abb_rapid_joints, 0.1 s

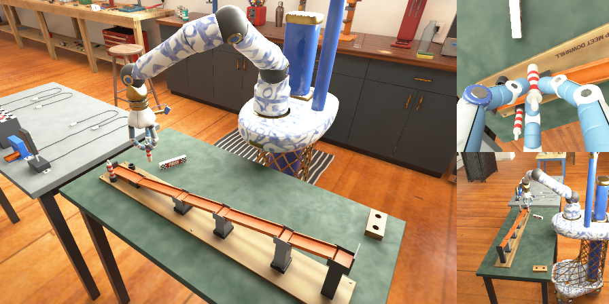R joints -5 51 -52 93 46 59 -97, 498 -247 941, 0 0 -100, 81 58 0, 11, tips 0 -12 146, 13 7 146, -11 6 146. Torso joints 584. Base. Camera 1011 475 1495, -67 -48 -57, -58 81 0
MoveAbsJ [-5.0,51.3,-52.2,93.4,46.0,59.2,-97.4], vmax, fine, tool0;
g_MoveTo 10.5;
Set_thumb [0.0,-12.3,145.7];
Set_index [12.7,7.3,145.9];
Set_middle [-11.3,6.1,146.0];
Set_torso [583.9];
Set_base [0.0,0.0,0.0];

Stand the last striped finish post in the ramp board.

MoveAbsJ [2.6,55.5,-50.9,83.6,46.1,62.7,-98.2], vmax, fine, tool0;
g_MoveTo 0.0;
Set_thumb [0.0,-3.5,141.1];
Set_index [-0.4,0.0,138.8];
Set_middle [2.2,-1.0,138.1];
